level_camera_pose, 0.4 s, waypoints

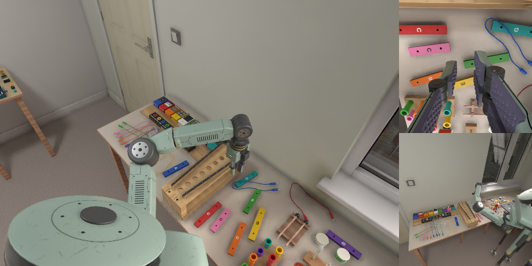R 145 864 665, 0 100 0, 73 1 69, 22. Base. Camera 1108, -1 70 72, 100 1 0
R536716416500600500573501569022 B500500500

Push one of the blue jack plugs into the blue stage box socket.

R544719418500600500522500598022
